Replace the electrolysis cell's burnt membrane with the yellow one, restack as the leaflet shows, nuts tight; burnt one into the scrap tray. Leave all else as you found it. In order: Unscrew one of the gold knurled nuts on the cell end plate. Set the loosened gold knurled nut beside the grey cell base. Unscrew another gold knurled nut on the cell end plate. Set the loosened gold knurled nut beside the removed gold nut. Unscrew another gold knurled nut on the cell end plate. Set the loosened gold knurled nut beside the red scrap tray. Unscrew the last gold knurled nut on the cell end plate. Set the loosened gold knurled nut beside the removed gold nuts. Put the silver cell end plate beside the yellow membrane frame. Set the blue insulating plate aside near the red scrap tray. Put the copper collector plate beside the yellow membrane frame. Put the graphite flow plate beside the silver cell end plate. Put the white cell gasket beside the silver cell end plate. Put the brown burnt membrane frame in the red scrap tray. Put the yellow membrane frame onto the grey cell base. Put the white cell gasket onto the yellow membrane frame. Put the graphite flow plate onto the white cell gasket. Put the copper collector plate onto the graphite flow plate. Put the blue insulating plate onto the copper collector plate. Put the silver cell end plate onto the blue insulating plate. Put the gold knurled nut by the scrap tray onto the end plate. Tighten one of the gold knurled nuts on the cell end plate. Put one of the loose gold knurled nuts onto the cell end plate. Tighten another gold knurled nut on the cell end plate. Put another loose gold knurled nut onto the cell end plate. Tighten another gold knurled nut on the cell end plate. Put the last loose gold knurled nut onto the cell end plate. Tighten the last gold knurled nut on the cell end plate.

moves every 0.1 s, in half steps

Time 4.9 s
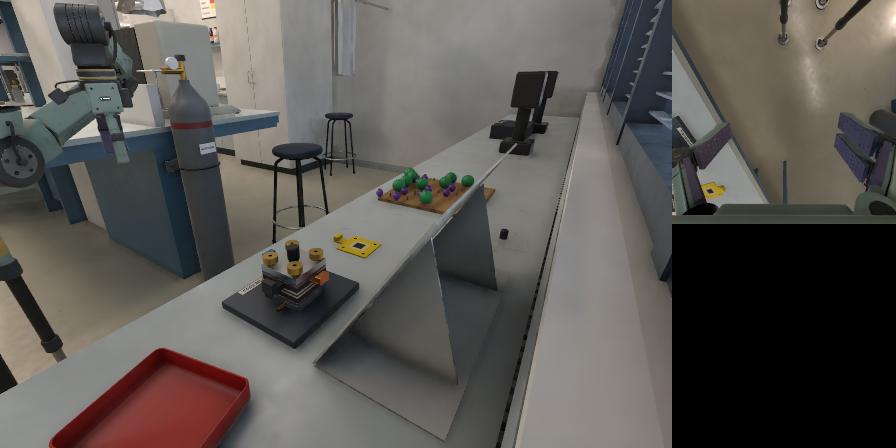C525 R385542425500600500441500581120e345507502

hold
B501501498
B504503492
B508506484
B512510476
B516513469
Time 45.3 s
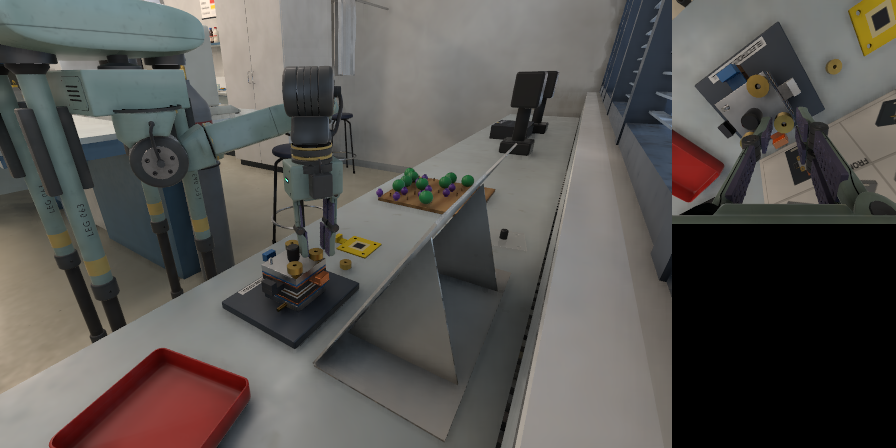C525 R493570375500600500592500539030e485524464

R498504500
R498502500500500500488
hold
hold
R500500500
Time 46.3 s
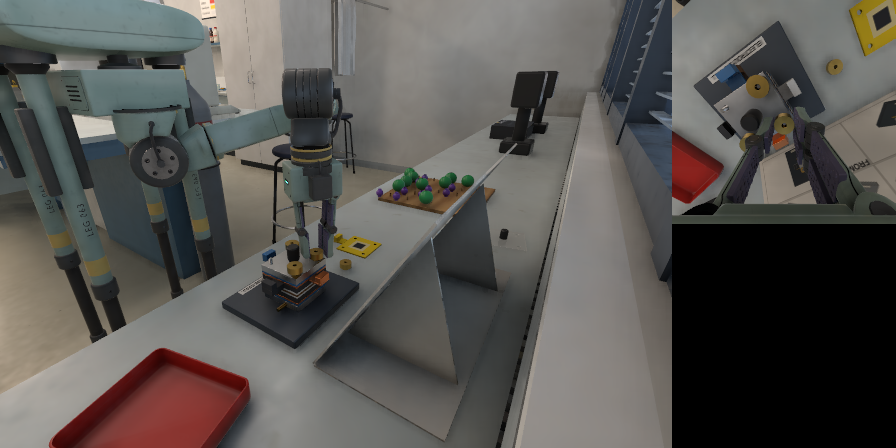C525 R493570375500600500592500539024e485524464

hold
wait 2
R500500500500450500500
R500500500500400500500
R500500500500382500500
R500500500500384500500e485456503
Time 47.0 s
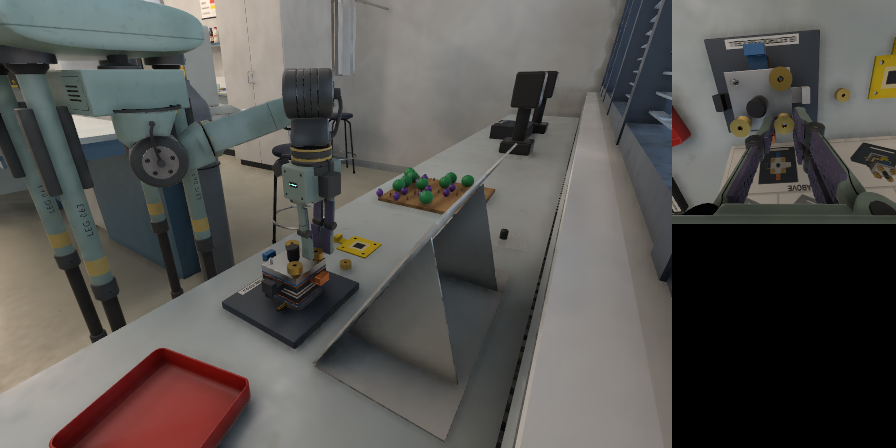C525 R493570375500600500555500584024e484519464

R500500500500384500500
R502500500500384500500e492478500
R502500500500380500500e496490501
R502500500500398500510e498496501
R500500500500482500506
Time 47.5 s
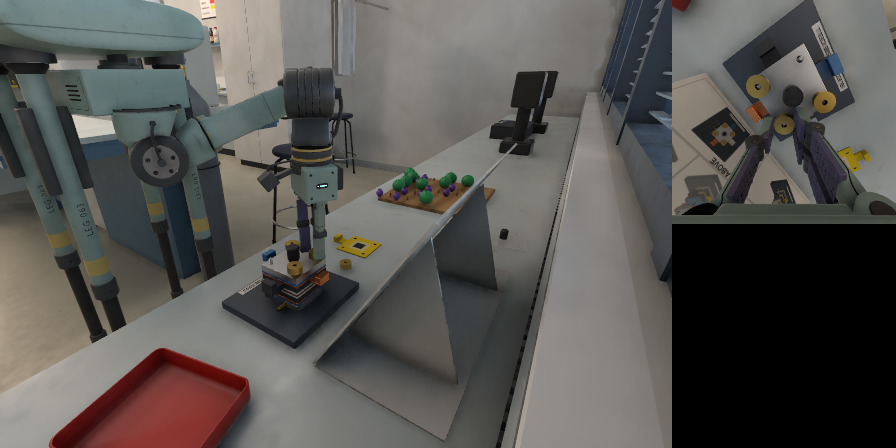C525 R493570375500600500454500589025e481512465

R500500500500568500500
R500500500500610500500
R500500500500618500500
R500500500500618500500
R498502500500618500500e507520497
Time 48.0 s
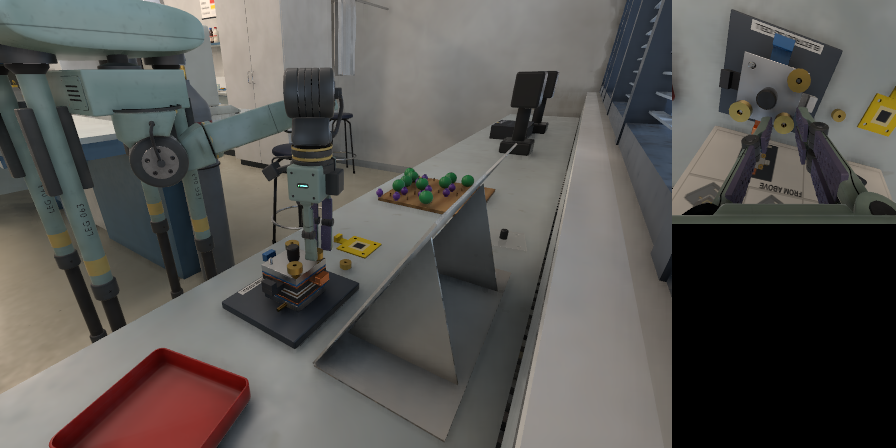C525 R493570375500600500541500591030e485523464

R500500500500618500500e500500498
R500500500500604500491
R500500500500518500500
R500500500500430500500
R500500500500390500500
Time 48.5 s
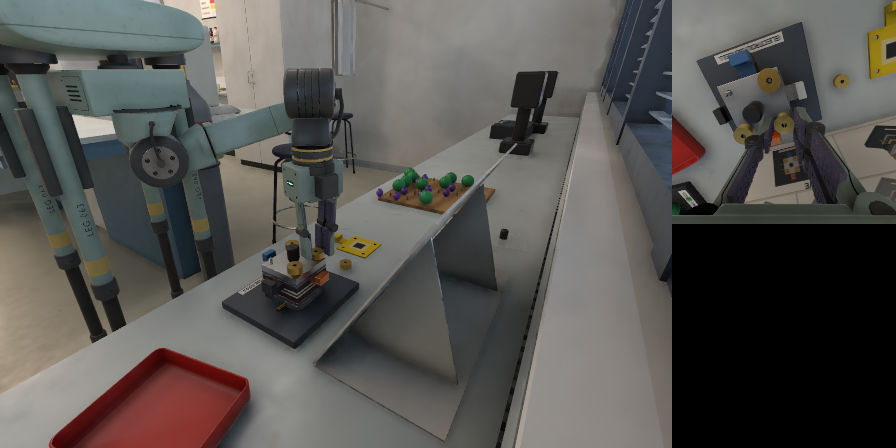C525 R493570375500600500572500569024e485522464

R500500500500382500500
R500500500502382500500
R500500500502380500500
R500500500500380500500e492480500
R500500500500400500510
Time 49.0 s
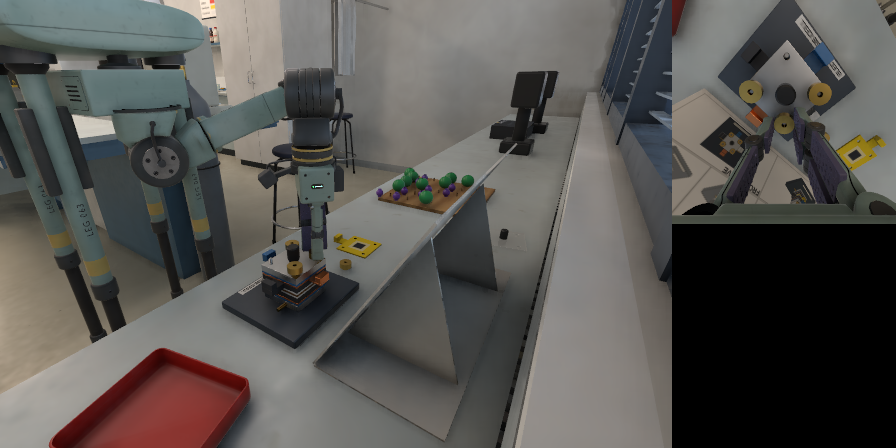C525 R493570375500600500469500595024e481513465

R500500500500482500505
R500500500500570500500
R500500500500610500500
R500500500500618500500
R498500500500620500500
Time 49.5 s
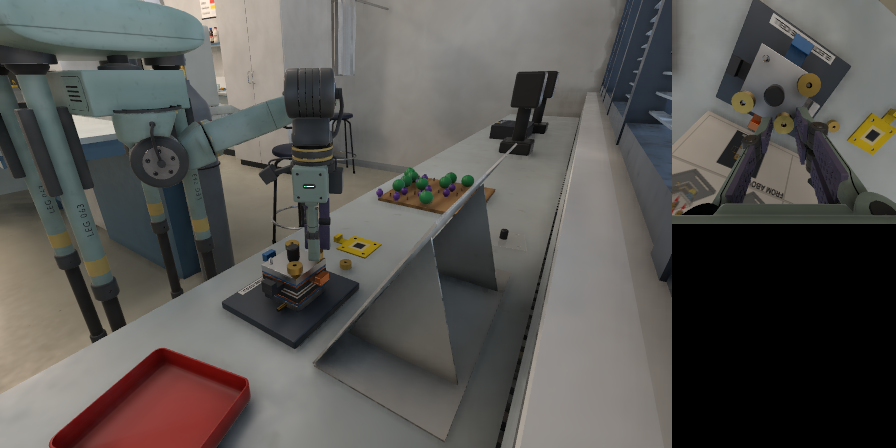C525 R493570375500600500520500598029e484520464

R498502500500618500500
R500502500500616500500
R500500500500600500492
R500500500500516498500e496482501
R500500500500430498500e482438508
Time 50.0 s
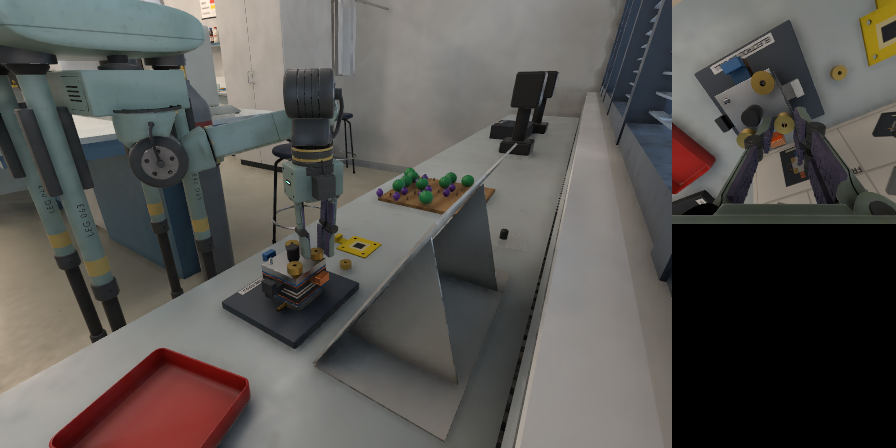C525 R493570375500600500584500555025e486526464

R500500500500390500500
R500500500500382502500
R500500500500380502496e489470502
R500500500500380500500
R500500500500384500500
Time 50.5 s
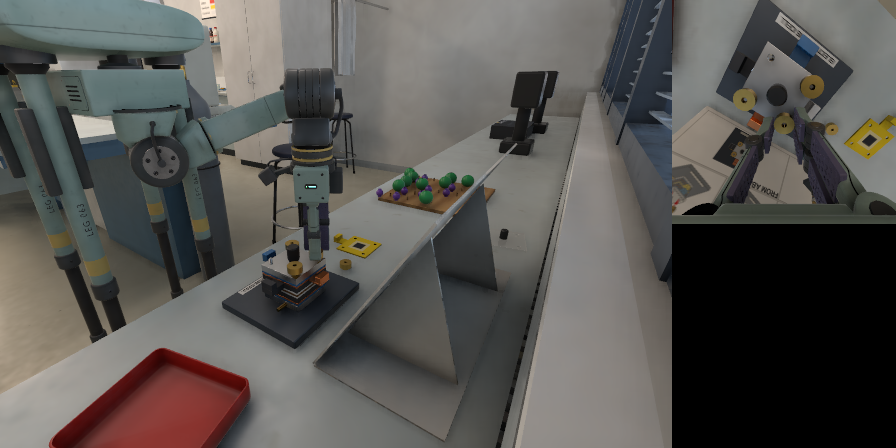C525 R493570375500600500491500600024e482514465

R500500500500400500510e492480498
R500500500500480500505
R500500500500570500500
R500500500500610500500
R498500500500618500500
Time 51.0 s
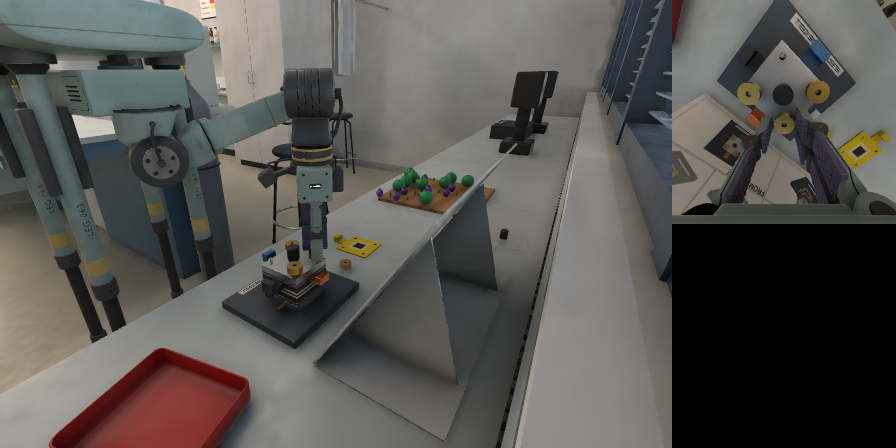C525 R493570375500600500496500600029e483517465

R500500500500620500500
R500500500502616500500
R500500500500616498500
R500500500500602500492
R500500500500518500500
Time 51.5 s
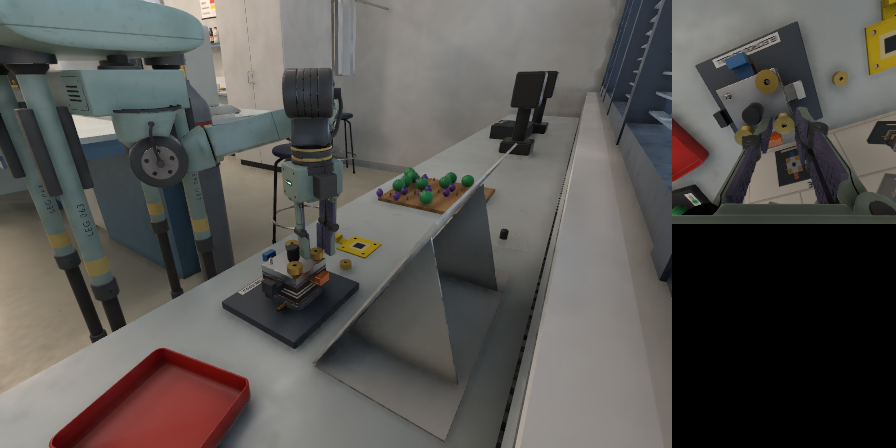C525 R493570375500600500586500551028e486528463

R500502500500430500500
R500500500502390500500
R500500500502380500500e487454503
R500500500500382500496
R500500500500382500500
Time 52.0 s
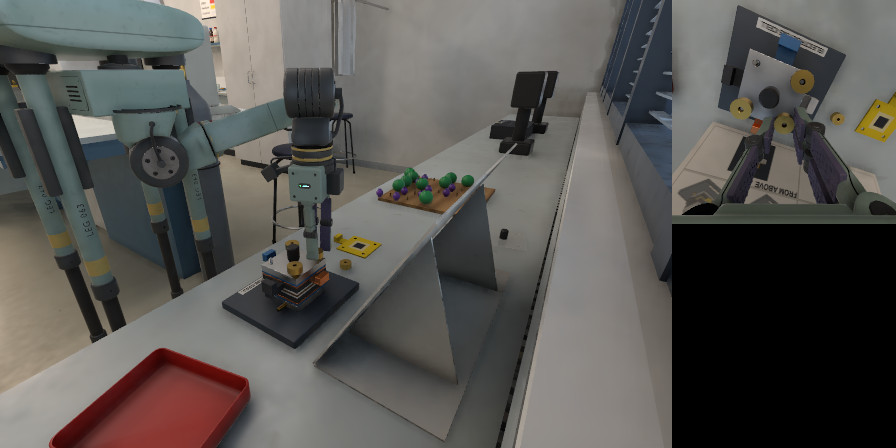C525 R493570375500600500513500599024e484519465

R500500500500384500500
R500500500500398500510
R500500500500480500505
R500500500500570500500
R500500500500610500500
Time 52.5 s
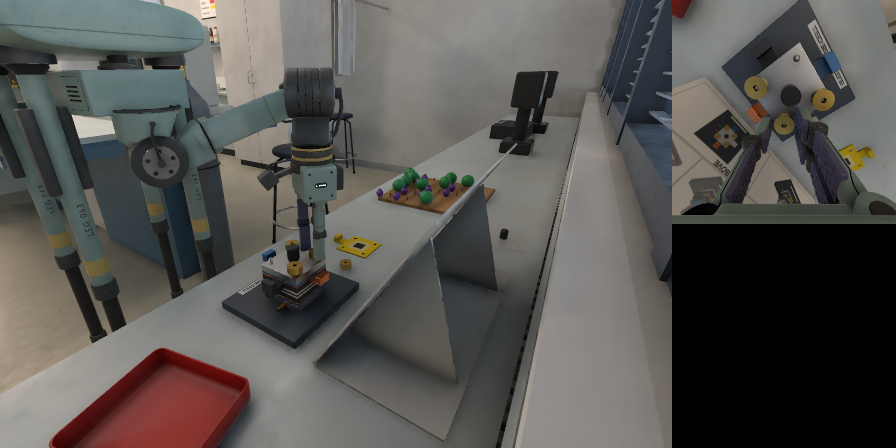C525 R493570375500600500475500597029e482516465

R500502500500618500500
R500500500500620498500e514536495
R500500500500620498500
R500500500500618500500
R500502500500600500492
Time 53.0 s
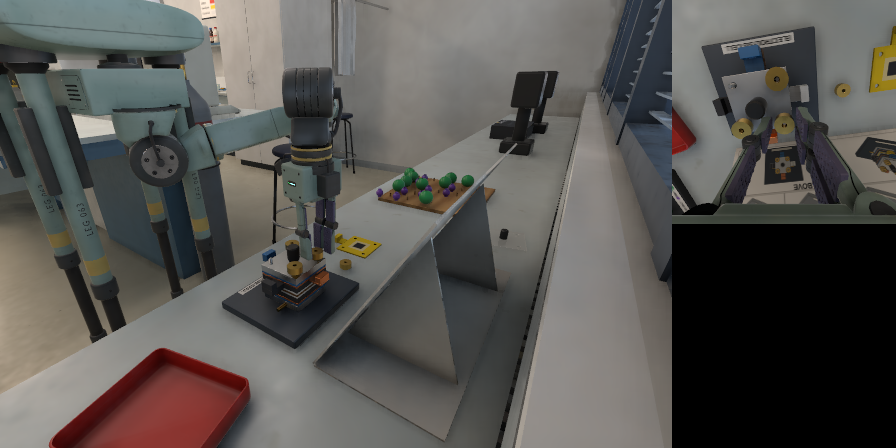C525 R493570375500600500576500564029e486527464

R500500500500518500500
R500500500502430500500
R500500500502388500500
R500500500500382500500e486456507
R500500500500382500496
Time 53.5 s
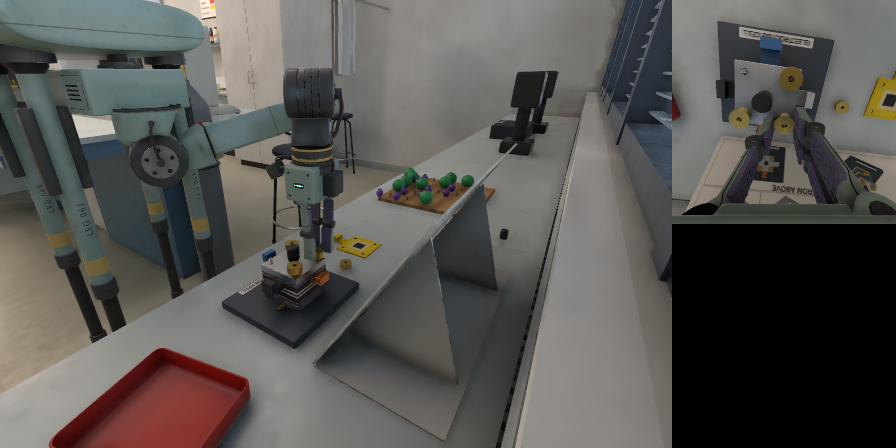C525 R493570375500600500535500593024e485522464

R500500500500382500500
R500500500500384500500
R500500500502390500500
R500500500502428500500
hold
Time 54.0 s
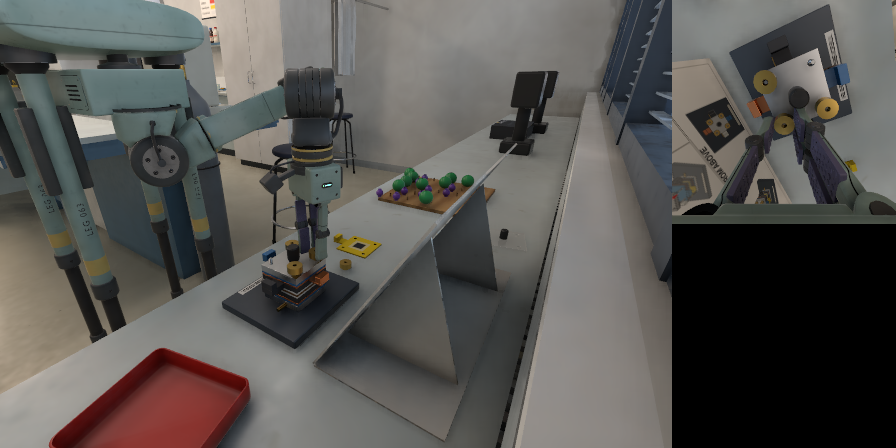C525 R493570375500600500443500582024e481512465

hold
R500500500500500500500
R500500500500508500510
R500500500500550500505
R500500500500594500500
